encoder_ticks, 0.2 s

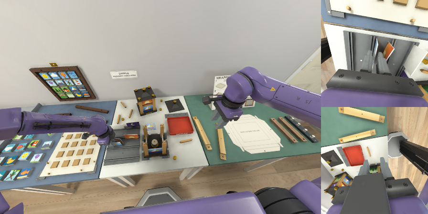R joints 154 76 44 130 72 116 -81, 370 -290 302, 0 0 -100, -100 -1 0, 34. L joints 127 38 21 114 -61 -48 -29, 441 257 66, 0 0 -100, 100 -4 0, 17. Torso joints 785. Base. Camera 129 -9 700, 67 -8 -74, -11 -99 0
3796,2909,2551,3523,2866,3369,1132,34,3494,2476,2288,3346,1353,1504,1715,17,785,0,0,2048

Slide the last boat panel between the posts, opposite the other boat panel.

3796,2909,2551,3523,2866,3369,1132,34,3494,2476,2289,3345,1353,1504,1715,0,785,0,0,2048
